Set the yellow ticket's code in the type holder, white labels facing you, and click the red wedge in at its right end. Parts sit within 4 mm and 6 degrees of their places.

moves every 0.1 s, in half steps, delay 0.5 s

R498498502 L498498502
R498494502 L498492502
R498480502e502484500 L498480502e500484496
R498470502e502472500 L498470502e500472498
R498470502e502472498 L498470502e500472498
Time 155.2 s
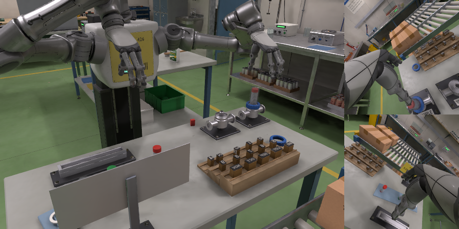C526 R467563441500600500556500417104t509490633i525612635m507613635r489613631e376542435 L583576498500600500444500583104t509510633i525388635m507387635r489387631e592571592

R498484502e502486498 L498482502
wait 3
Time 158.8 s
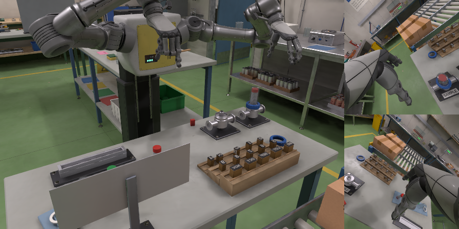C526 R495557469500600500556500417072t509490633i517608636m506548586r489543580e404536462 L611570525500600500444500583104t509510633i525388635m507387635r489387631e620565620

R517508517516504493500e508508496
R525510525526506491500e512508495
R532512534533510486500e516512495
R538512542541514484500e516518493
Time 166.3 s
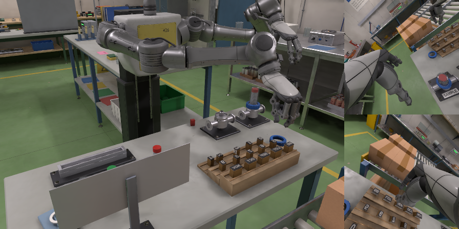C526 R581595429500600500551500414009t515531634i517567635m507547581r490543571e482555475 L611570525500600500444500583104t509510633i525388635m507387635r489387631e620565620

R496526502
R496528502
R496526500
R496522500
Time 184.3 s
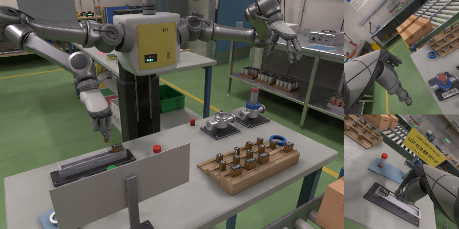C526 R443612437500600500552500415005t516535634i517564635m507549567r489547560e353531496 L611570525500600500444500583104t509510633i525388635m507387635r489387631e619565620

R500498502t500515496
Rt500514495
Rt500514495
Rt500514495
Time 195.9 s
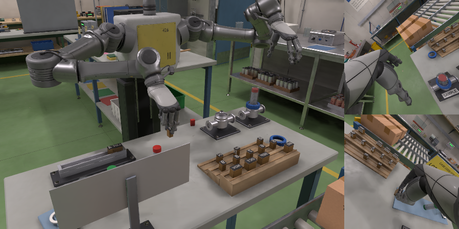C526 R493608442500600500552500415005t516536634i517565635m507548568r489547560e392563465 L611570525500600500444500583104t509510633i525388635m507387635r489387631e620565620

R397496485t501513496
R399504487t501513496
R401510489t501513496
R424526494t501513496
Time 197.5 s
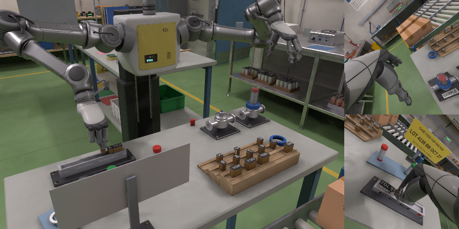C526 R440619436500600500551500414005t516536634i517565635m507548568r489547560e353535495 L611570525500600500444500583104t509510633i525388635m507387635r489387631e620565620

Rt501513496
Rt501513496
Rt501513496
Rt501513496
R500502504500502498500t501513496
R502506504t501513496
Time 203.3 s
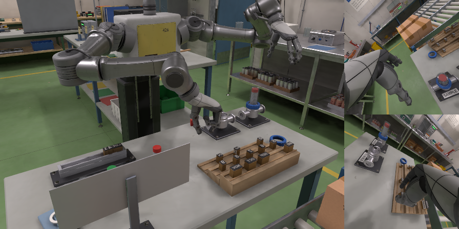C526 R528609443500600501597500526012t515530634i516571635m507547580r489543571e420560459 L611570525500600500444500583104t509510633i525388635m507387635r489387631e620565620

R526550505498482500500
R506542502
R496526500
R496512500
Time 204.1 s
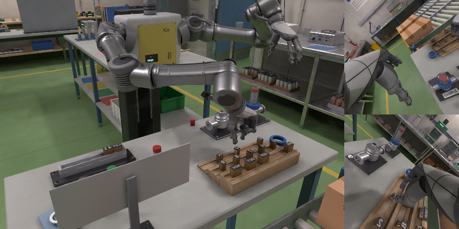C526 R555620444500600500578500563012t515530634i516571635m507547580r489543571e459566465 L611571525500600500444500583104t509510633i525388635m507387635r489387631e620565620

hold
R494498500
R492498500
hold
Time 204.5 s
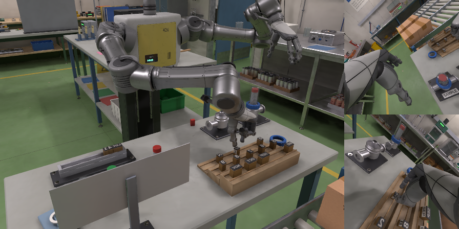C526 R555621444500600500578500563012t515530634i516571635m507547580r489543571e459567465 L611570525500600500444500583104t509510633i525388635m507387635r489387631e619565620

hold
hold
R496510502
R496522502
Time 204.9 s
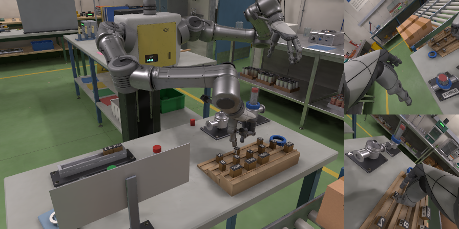C526 R554621444500600500578500563012t515530634i516571635m507547580r489543571e459567465 L611570525500600500444500583104t509510633i525388635m507387635r489387631e620565620

R498524500
R498520500e514506505
R496516502e512504503
R496510500e512502503
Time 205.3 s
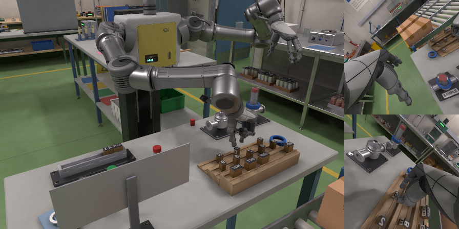C526 R554622444500600500578500563012t515530634i516571635m507547580r489543571e458568465 L611570525500600500444500583104t509510633i525388635m507387635r489387631e620565620

Re512502503
hold
R496498502
hold
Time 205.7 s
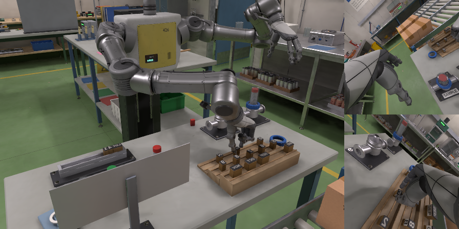C526 R554627444500600500578500563012t515530634i516571635m507547580r489543571e459570465 L611571525500600500444500583104t509510633i525388635m507387635r489387631e620565620

Rt500501500i500498500
Rt501504500i501495500
hold
Ri501495500
Rt500503500i500495500
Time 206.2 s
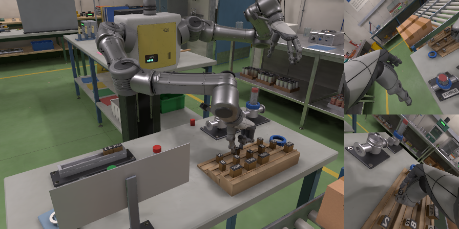C526 R554628444500600500578500563012t515530634i516571635m507547580r489543571e459570465 L611570525500600500444500583104t509510633i525388635m507387635r489387631e620565620

Ri500495500
Ri500496499
Rt500508498i501492497m500500497r500500498
Rt501514496i502487495r500500497
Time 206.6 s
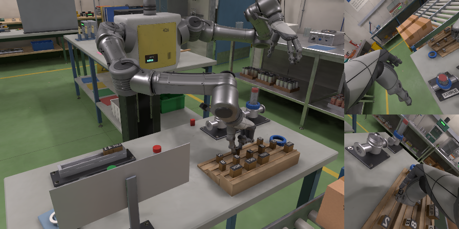C526 R554628444500600500578500563008t516533634i517567636m507547580r489543571e459570465 L611570525500600500444500583104t509510633i525388635m507387635r489387631e620565620

Rt501514495m500500496r500500497
R496494502t501516495i502487495m500500497r500500497
R496476502t501515496m500500497r500500497
R496454500t501515496m500500497r500500497
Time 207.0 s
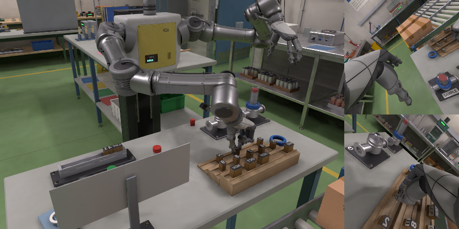C526 R554628444500600500578500563006t516533634i517565636m507547580r489543571e459570465 L611570525500600500444500583104t509510633i525388635m507387635r489387631e620565620

R494428500500510500500t501515496m500500497r500500497
R488412501500520500500t501515496m500500497r500501497
R468414500500528500500t501514496m500500497r500501497
R448428497502532500500t501514496m500500497r500501497e423460478
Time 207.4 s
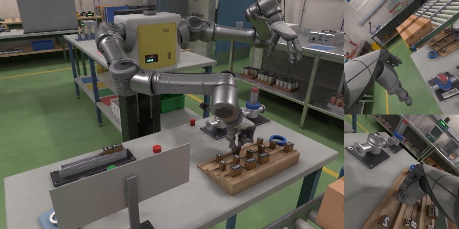C526 R554628444500600500578500563004t516535634i517563635m507547577r489543568e459570465 L611570525500600500444500583104t509510633i525388635m507387635r489387631e620565620

R425454492502534498500t501514496m500500497r500501498e405470479
R411476490502536498500t501514496m500500497e393486485
R403492491502536500500t501514496m500501498r500502499
R403496491502534500500t501514496m500501498
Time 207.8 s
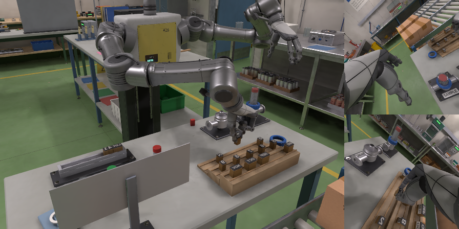C526 R553617444500600499581500559004t516535634i517564635m507547573r489543564e454564463 L611571525500600500444500583104t509510633i525388635m507387635r489387631e620565620

R404500493502534500500t501514496
R406500493500534500500t500514496
R405500491500534502500t500514496
R405500491502534502500t500514496
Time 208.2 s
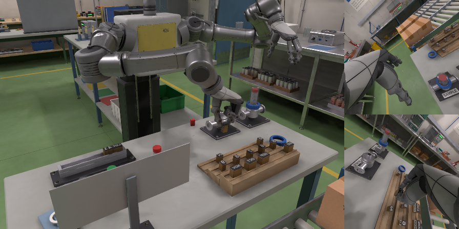C526 R541604443500600499593500537004t516535634i517564635m507548570r489545561e432557458 L611571525500600500444500583104t509510633i525388635m507387635r489387631e620565620

R405500491502534500500t500514496
R406498493500534500500t500515496
R408498493500534500500t500515496
R407498491500534500500t500515495e426470540
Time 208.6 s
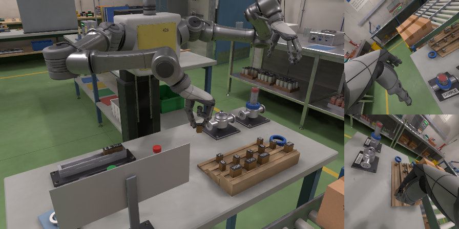C526 R517603440501600499600499507005t516535634i517564635m507549568r489547560e407555460 L611570525500600500444500583104t509510633i525388635m507387635r489387631e620565620

R407500491500534502500t500514495
R408500493502534502500t500514495
R406500493502534500500t500514496
R405498491500534500500t500514496
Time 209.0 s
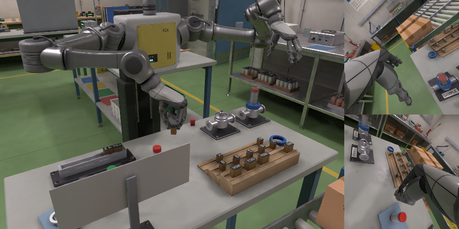C526 R497603438501600500598499480005t516535634i517564635m507549568r489547560e386551467 L611570525500600500444500583104t509510633i525388635m507387635r489387631e619565620

R405498491500534502500t500514496
R408500493500534502500t500514496i502486496
R410502493500534500500t500514496
R410506493500534500500t500514496
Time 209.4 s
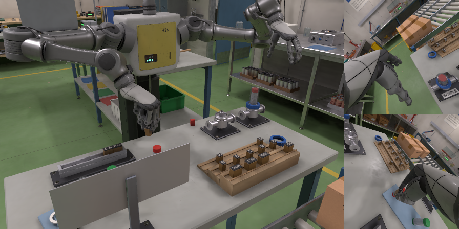C526 R479603436500600500591500458005t516535634i517564635m507549568r489547560e370544477 L611570525500600500444500583104t509510633i525388635m507387635r489387631e619565620

R418524494500534502500t500514495
R432542497500530502500t500514495
R462556502500520500500t500514495
R490556504500510500500t500514496
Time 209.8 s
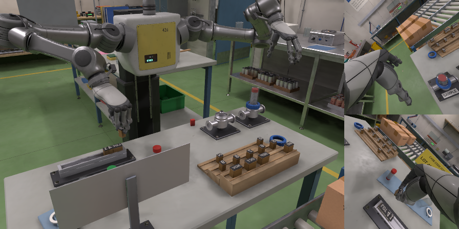C526 R455603434500600500575500433005t516535634i517564635m507549568r489547560e358534490 L611570525500600500444500583104t509510633i525388635m507387635r489387631e619565620

R502544506t500514496
R504526506t500514496
R502512506t500514496
R500502504t500514496
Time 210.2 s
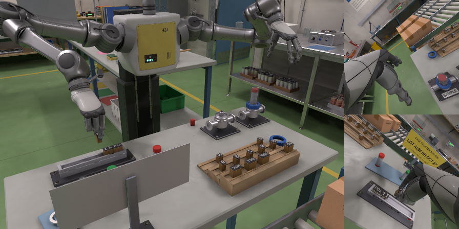C526 R437609433500600500556500417005t516535634i517564636m507549567r489547560e352527499 L611570525500600500444500583104t509510633i525388635m507387635r489387631e619565620

Rt500514496
Rt500514496
Rt500514496
Rt500514496
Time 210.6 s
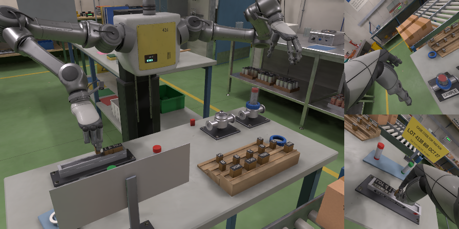C526 R436618433500600500552500415005t516535634i517564636m507549567r489547560e353532497 L611570525500600500444500583104t509510633i525388635m507387635r489387631e619565620

R502498502t500514496
R504498504t499514496
Rt499514496
Rt499514496
Rt499514496
Rt499514496
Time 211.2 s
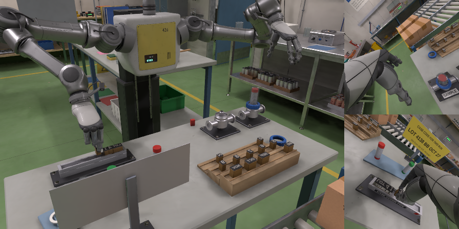C526 R437619433500600500552500415005t516535634i517564636m507549567r489547560e353532496 L611570525500600500444500583104t509510633i525388635m507387635r489387631e620565620

R500500504t499514496
R502504506498500498500t499514496i503485495
R504506506t499514496
R504506506t499514496
R504506504t499514496
R502508504t499514495
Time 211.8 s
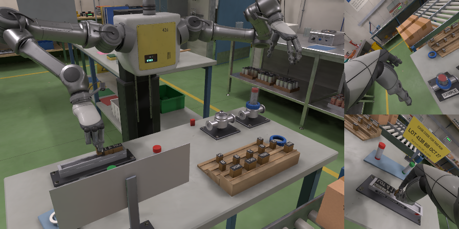C526 R437619433500600500552500415005t516535634i517564636m507549567r489547560e353533496 L611570525500600500444500583104t509510633i525388635m507387635r489387631e620565620

R500510504t499514495i501486495
R500510504t499514495
R502506504t499514496
R504504506t499514496
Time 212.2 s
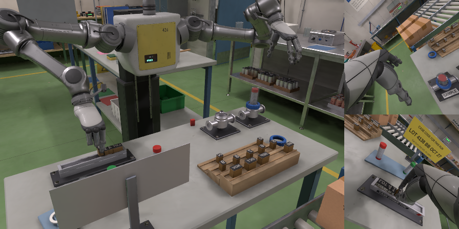C526 R438621434501600499552499415005t516535634i518564636m507549567r489547560e353534496 L611570525500600500444500583104t509510633i525388635m507387635r489387631e619565620

R504502506t499514496
R502500504t499514496
Rt499514496
Rt499514496
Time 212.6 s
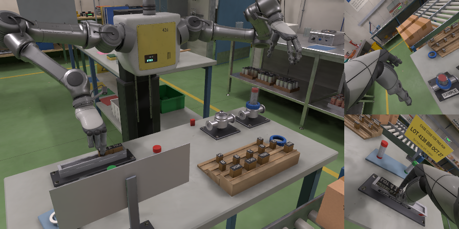C526 R439623434501600500552499415005t516535634i517564636m507549567r489547560e353535495 L611570525500600500444500583104t509510633i525388635m507387635r489387631e620565620

Rt499514495
Rt499514495
Rt499514495
Rt499508498i501492498
Rt500501500i500499500
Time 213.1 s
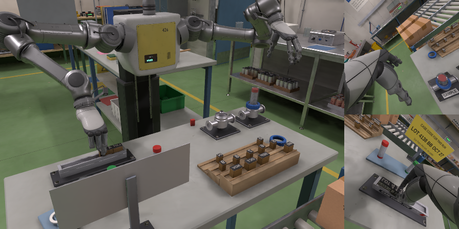C526 R439624435501600499552499415005t516535634i517564636m507549567r489547560e353536494 L611570525500600500444500583104t509510633i525388635m507387635r489387631e619565620

Rt500499500i500501500
hold
Rt500499500i500501500
hold
Rt499496500i499504500
Rt499496500i499506499m500499505r500498505
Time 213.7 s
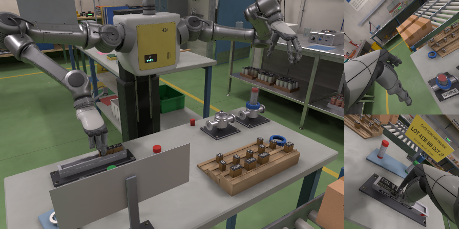C526 R439624435501600499552499415006t516534634i517565636m507549567r489547560e353536494 L611570525500600500444500583104t509510633i525388635m507387635r489387631e619565620

Ri499505499
Rt500499500i500502500m500499508r500499506
R500490502t500501500r500499506
R500470502m500501504r500499505
R506446502m500501503r500499504
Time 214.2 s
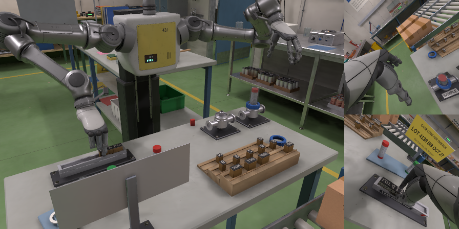C526 R439624435501600500552499415009t516532634i517567636m507549567r489547560e353537494 L611570525500600500444500583104t509510633i525388635m507387635r489387631e619565620

R522426501
R548428500m499500502
R576452496m499500502
R596476493e551558431
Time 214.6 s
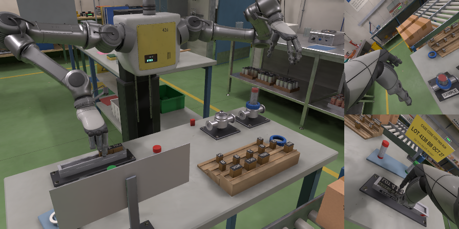C526 R439623435501600500552499415014t515529634i516572636m507547575r489545567e353536494 L611570525500600500444500583104t509510633i525388635m507387635r489387631e619565620

R604490491m500500502e564564425
R606496493m500499501e574562426
R604498495e581560432
R604496495
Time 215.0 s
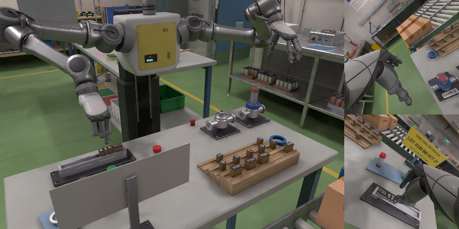C526 R445610434501600499552499415013t515530634i516571636m507548578r489544571e354533494 L611570525500600500444500583104t509510633i525388635m507387635r489387631e619565620

R604498495
R604498493
R604498493
R602498495
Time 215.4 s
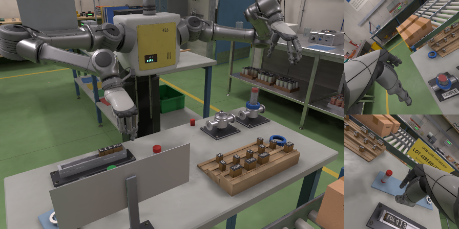C526 R464607432501600500552500415013t515530634i516571636m506548580r489544571e367545479 L611571525500600500444500583104t509510633i525388635m507387635r489387631e620565620

R602498495
R602498493500500500500e609514476
R602498493
R602496493
